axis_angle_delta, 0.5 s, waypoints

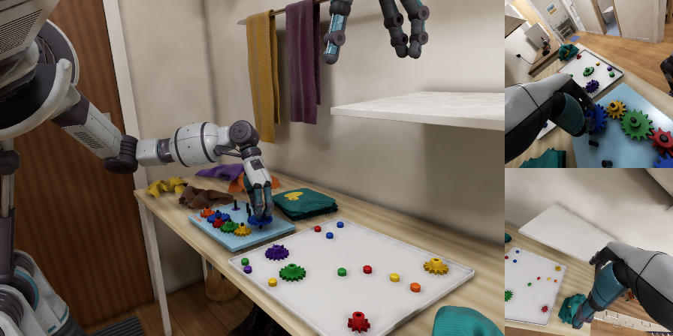R 566 -352 525, 0 0 -100, 100 0 0, 119, tips 21 -14 152, 30 130 154, 6 130 155. L 567 170 78, -1 -2 -100, -4 100 -2, 12, tips 22 -42 153, 34 -75 154, 9 -74 154. Camera 165 -845 518, 35 90 -26, 92 -38 -8

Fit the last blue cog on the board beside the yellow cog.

right position: 0.0 0.0 0.0; thumb: 0.0 0.0 0.0; index: 0.0 0.0 0.0
left position: 0.0 0.0 -1.2; rotation: -0.16 -0.98 -0.14 0.1; gripper: 0.0; thumb: 0.0 -0.9 -0.3; index: -0.1 0.4 -0.2; middle: 0.0 0.4 -0.2
